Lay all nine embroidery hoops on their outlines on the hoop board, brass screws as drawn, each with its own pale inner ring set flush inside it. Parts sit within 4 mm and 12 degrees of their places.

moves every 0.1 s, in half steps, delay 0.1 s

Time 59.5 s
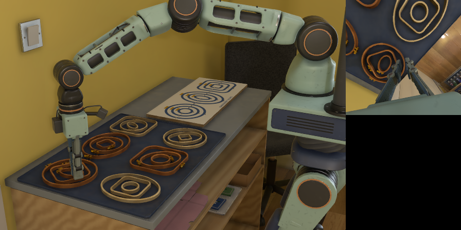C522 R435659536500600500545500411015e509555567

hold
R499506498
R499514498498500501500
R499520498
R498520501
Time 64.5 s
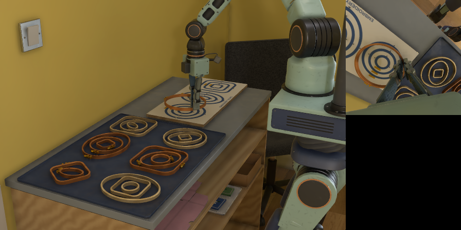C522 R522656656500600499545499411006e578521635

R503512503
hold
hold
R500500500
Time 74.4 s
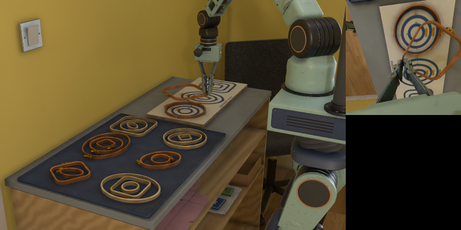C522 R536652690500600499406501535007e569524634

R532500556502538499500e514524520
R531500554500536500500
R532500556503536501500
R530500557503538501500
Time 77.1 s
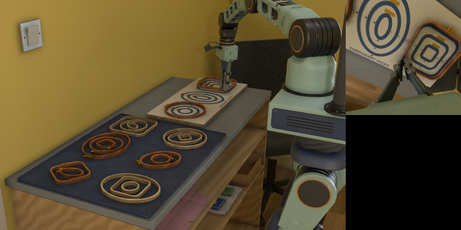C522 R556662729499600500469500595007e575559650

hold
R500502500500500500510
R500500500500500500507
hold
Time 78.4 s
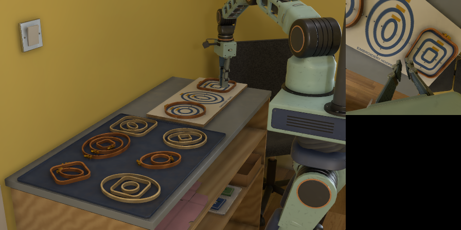C522 R552654723500600501462499592014e572544645

R432488417497466499500
R432496417499466498500e475448469
R432498417500466500500e476456471
R432498417498466501500e473462468
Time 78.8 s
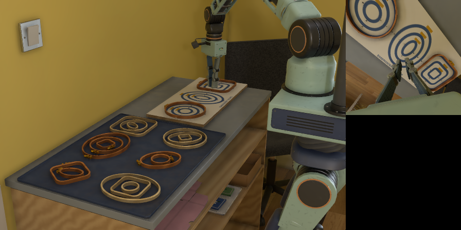C522 R538652705500600501440500580014e566531638

R429500416497464499500e471468468
R430500418497466499500e471474468
R432500417498466501500
R431500415498466501500
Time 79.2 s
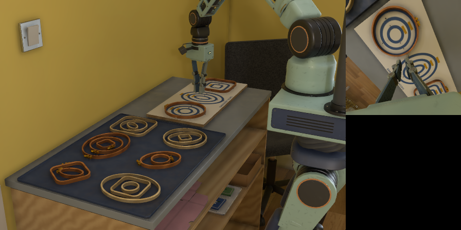C522 R523652687500600500421500562014e560525630

R430500418498466501500
R432500417500464500500
R432500417500464500500
R431500415498466501500
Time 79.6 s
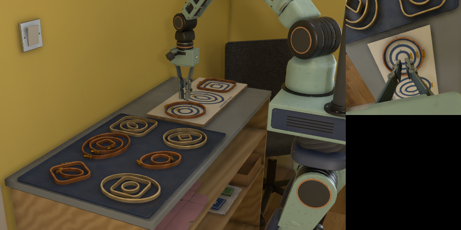C522 R508652669500600500408500539014e552521623

R430500418498466501500
R431500419500466500500e470498473
R431500415500466500500
R434500416498466501500
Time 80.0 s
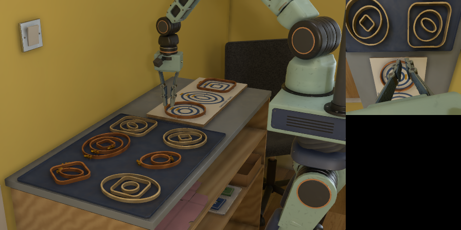C522 R493652651500600500401500514014e545520616

R431500415498466501500
R430500418500466500500
R430502418500466500500
R433504419500466500500
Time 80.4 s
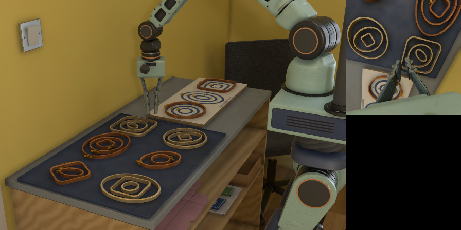C522 R478652632500600500401500488014e537522609

R438512423498468501500
R444520432498472501500
R459530449500478500500
R472536466501486502500e477532496
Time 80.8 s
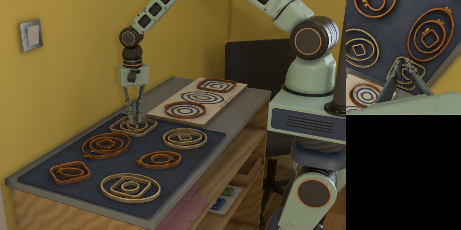C522 R466655617501600499406500466014e529528603

R485532482501494502500e486526503
R493524494e493516503
R497512499498498501500e496508501
Re501502502
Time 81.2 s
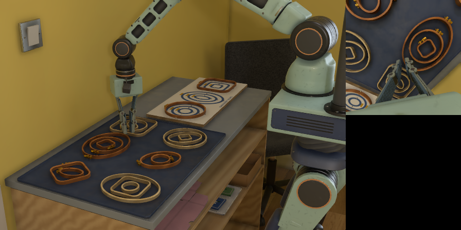C522 R463661613500600499408500461014e527532603

hold
hold
hold
R501508497
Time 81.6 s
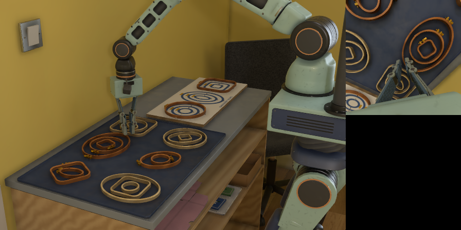C522 R463661613500600499408500461014e527532603

R500516496503500501500
R501520497
R500516500
R500512500
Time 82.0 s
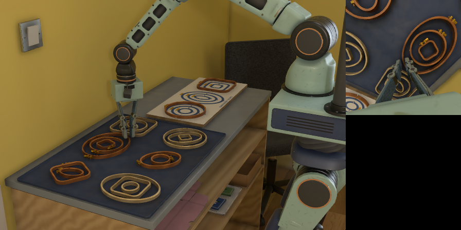C522 R463665613500600500408500461014e526534603

R497510499
hold
R500502500
R500500500500500500486
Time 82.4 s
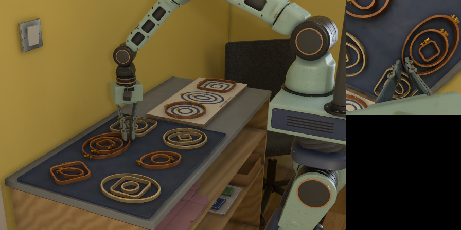C522 R463666613500600500408500461014e525535603

hold
hold
hold
hold
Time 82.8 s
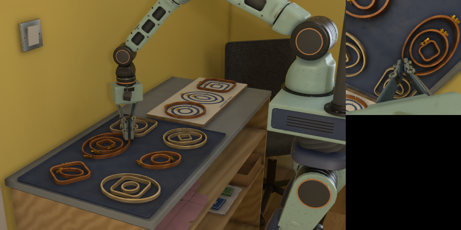C522 R463666613500600500408500461006e525535603

hold
R500486500
R503470503
R513448512498506501500
R524436525498514501500
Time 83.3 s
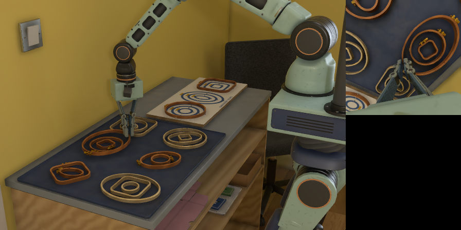C522 R464660614499600500407499462005e528530603

R545448545499524498500
R561468560499534498500
R568486571500538500500
R570492572500540500500e540478532
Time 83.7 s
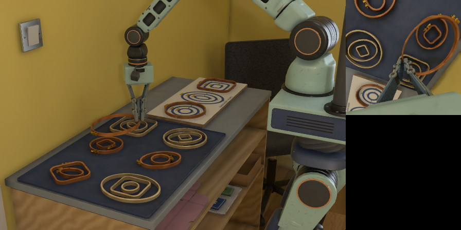C522 R476652626499600500401499484005e536521606

R569498570499538498500
R570500572499538498500
R570502572499538498500
R570500572500538500500
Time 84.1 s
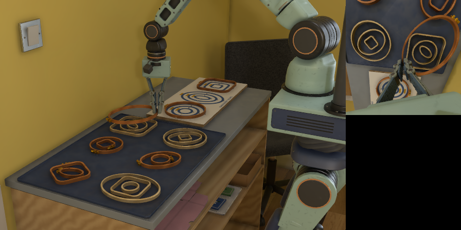C522 R491652641500600499401500513005e544518613

R570498572502540499500
R569498570502540499500
R569500568500538500500
R569502570500538500500
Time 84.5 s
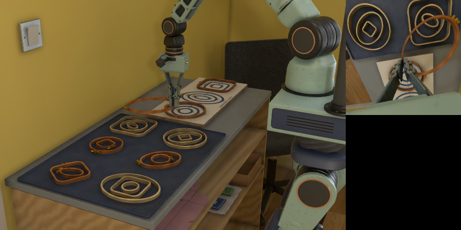C522 R505652656500600500409500541005e551517618

R570500572500538500500
R569500570500538500500e534506532
R569500570500538500500e534508532
R569500570502538499500e530510527
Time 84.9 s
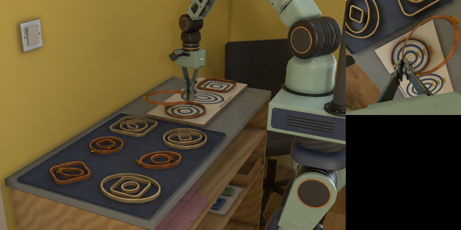C522 R521652672499600499425500566005e558518624

R569500570502538499500
R568500571502538499500
R566504567500536500500
R560510561500534500500
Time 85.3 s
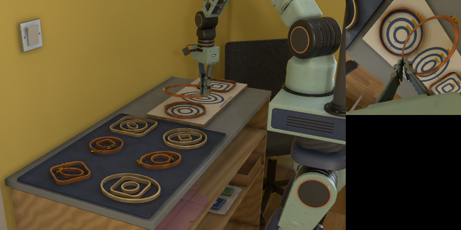C522 R535652687500600499446500584005e564521630

R549518550502528499500
R538526537502522499500
R524528523502512499500
R508522510
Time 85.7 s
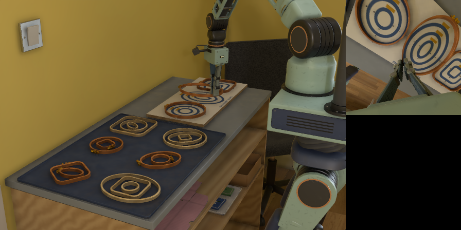C522 R544657695500600499461500592005e566527635

R501512502
R500504500500500500500
hold
hold
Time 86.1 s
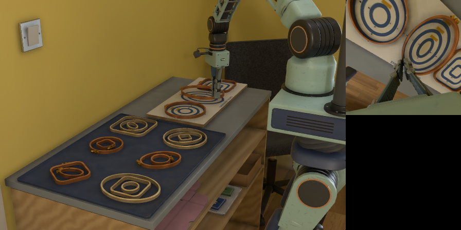C522 R544659695500600500461500592005e566528636

hold
R499506498
R499512498
R500518500
R500518500
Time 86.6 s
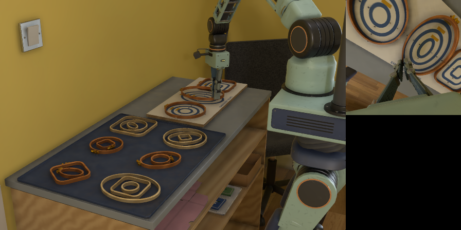C522 R544660695500600499461500592005e566530637

R502516499
R500510500
R500506500
R500502500502500499510
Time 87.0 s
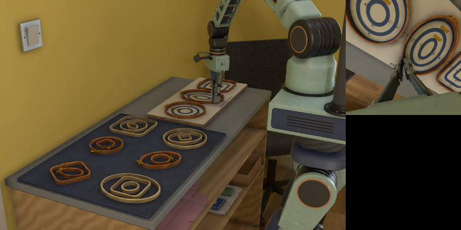C522 R544663695500600500461500592005e566531637

R500502500500500500507
hold
hold
hold
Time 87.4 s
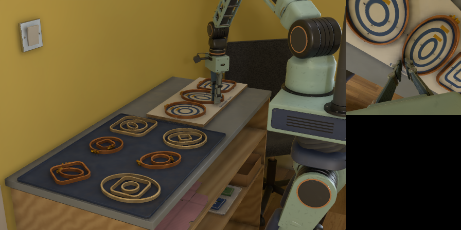C522 R544664695500600500461500592013e565531637

hold
R500486500
R497470497500498500500
R485454482500490500500
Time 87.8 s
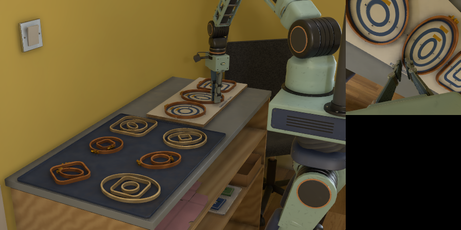C522 R544661695500600500461500592013e566529636

R469450463500482500505
R448458443500474500500
R434474427499466498500e479464463
R429490420499462498500
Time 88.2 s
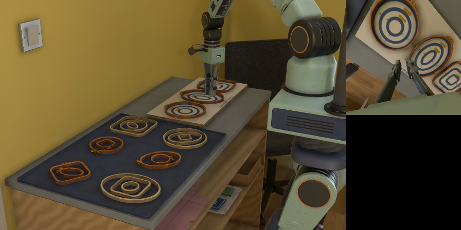C522 R533652683500600500444500583018e563520629

R430496422500462500500
R429500420498462501500
R429500420497462499500
R429500420500462500500
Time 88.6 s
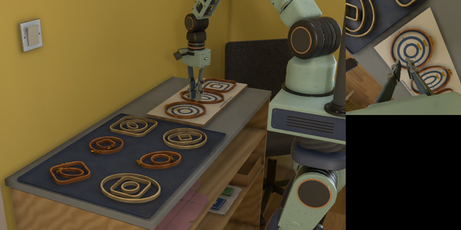C522 R518652666500600500423501563018e556516621

R427500421500462500500
R431500419498462501500
R431500419498462501500
R429500420500462500500e470500473
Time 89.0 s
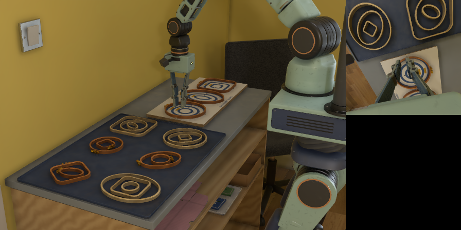C522 R503651649500600500408500539018e549515614

R428500418500462500500
R430502422498464501500
R429500420498462501500
R429500420500462500500
